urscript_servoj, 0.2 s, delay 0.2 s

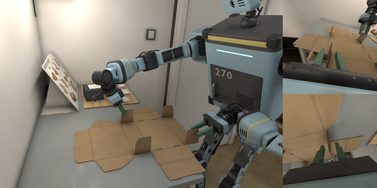R joints 93 22 -70 44 84 -110 34, 557 -253 870, -46 10 -88, -21 -98 0, 35. L joints 61 28 -106 130 -42 -96 88, 350 39 862, 93 -21 -31, -22 -98 0, 35. Torso joints 445. Base. Camera 930 473 1301, -51 -78 -38, -85 53 5
servoj([1.6250, 0.3823, -1.2247, 0.7655, 1.4725, -1.9146, 0.5926]) # right
rq_move(175) # right
servoj([1.0578, 0.4802, -1.8445, 2.2751, -0.7383, -1.6778, 1.5431]) # left
rq_move(174) # left
set_torso([0.445])
set_base([0.000, 0.000, 0.0000])

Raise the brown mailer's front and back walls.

servoj([1.6033, 0.3685, -1.2308, 0.7337, 1.4631, -1.8845, 0.5788]) # right
servoj([1.0397, 0.4834, -1.8597, 2.2135, -0.7591, -1.6380, 1.5910]) # left
